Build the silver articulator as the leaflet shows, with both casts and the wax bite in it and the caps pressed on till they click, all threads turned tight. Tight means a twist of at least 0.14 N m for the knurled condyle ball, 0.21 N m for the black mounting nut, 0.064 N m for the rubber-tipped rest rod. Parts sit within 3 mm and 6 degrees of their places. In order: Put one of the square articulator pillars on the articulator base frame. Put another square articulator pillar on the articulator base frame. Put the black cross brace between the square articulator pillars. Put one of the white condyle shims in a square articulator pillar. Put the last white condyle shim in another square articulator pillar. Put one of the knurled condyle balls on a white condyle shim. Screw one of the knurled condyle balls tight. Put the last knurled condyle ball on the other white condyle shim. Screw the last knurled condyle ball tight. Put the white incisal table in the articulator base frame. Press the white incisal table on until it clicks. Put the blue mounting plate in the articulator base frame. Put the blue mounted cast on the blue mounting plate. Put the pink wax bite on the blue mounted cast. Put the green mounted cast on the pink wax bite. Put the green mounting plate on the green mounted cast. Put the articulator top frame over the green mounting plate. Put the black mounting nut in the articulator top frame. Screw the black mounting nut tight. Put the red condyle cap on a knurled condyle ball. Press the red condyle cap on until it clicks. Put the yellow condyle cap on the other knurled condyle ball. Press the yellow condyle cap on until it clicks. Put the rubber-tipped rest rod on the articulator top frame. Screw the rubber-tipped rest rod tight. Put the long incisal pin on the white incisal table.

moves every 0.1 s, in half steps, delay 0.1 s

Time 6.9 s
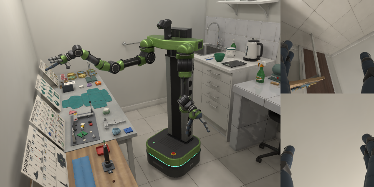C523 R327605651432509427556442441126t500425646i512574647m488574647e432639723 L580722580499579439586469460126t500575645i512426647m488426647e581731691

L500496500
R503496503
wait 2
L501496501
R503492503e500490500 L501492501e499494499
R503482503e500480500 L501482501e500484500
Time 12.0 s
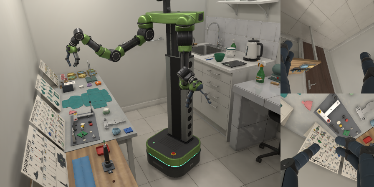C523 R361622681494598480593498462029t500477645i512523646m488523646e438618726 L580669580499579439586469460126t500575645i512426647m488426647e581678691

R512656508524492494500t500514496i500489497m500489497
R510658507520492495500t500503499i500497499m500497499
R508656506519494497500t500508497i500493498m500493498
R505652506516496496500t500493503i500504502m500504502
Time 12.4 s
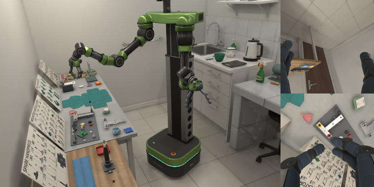C523 R363649682498600493594499467015t500485643i512517645m488517645e443629728 L580669580499579439586469460126t500575645i512426647m488426647e581678691

R504644504513496496500
R503622503510496499500
R504596502507498499500
R504558502
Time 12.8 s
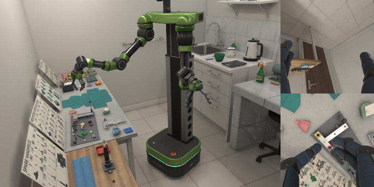C523 R363671682500600500595500469024t500479646i512520647m488520647e446635729 L580669580499579439586469460126t500575645i512426647m488426647e581678691

R503528503
hold
hold
R501498501
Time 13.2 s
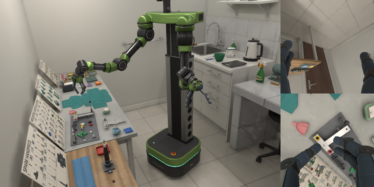C523 R363675682500600500595500468024t500479646i512520647m488520647e447636729 L580669580499579439586469460126t500575645i512426647m488426647e581678691

hold
B502500503
B509499510
B520498521
B530497533
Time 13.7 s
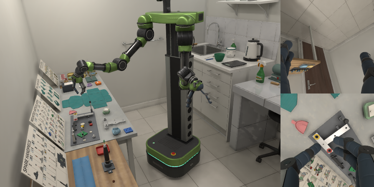C523 R363674677500600500596500470024t500479646i512520647m488520647e444635723 L582668579501579438587470462126t500575645i512426647m488426647e579678689

B538496542
B545496549
B549496553
B550496556
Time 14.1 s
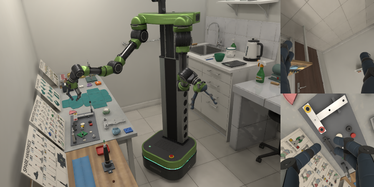C523 R360675640500600500599500484024t500479646i512520647m488520647e434635695 L590669572509579439591469474126t500575645i512426647m488426647e573678681

B550496556
B548497553
B543497547
B536497540
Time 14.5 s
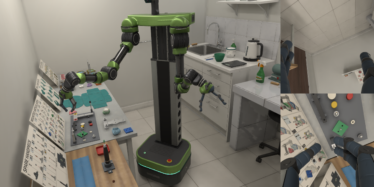C523 R364675595500600500600500500024t500479646i512520647m488520647e428636663 L602669566519579442595469489126t500575645i512426647m488426647e567678671

B528497531
B518498520
B507499509
hold
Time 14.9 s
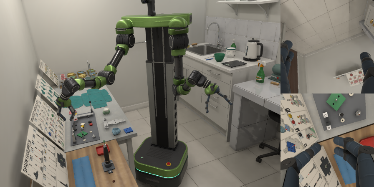C523 R368675573500600501600500508024t500479646i512520647m488520647e428636649 L608669563523579443595469497126t500575645i512426647m488426647e566678667

hold
hold
hold
hold
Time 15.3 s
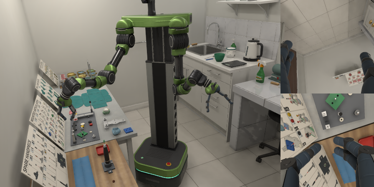C523 R369674574500600500600500508024t500479646i512520647m488520647e427636649 L609669565523579443595470497126t500575645i512426647m488426647e566678667

hold
hold
hold
hold
